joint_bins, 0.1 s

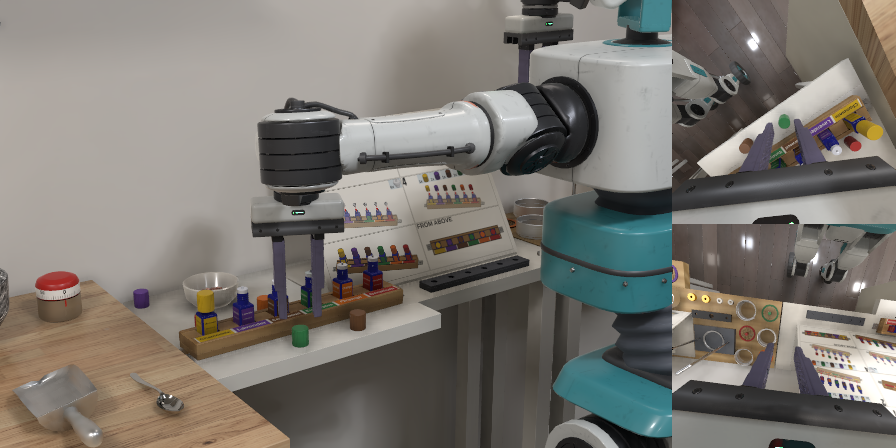R joints 116 39 -92 94 -68 103 -123, 450 -190 262, 0 0 -100, 0 100 0, 38. L joints 40 94 -47 126 88 -83 7, 315 406 48, 0 0 -100, 44 90 0, 38. Torso joints 378. Base. Camera -768 1040 554, 80 -52 -29, -55 -84 -2

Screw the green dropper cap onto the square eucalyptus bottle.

128 128 128 128 128 128 128 76 124 127 125 127 123 133 128 76 128 128 128 128
